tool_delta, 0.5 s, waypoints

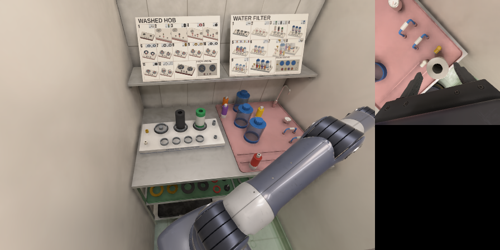R 671 589 468, 9 97 24, 93 0 -37, 80. Base. Camera 738, 0 70 71, 100 0 0

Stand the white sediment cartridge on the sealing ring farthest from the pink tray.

R500500534500500500500 B500500500
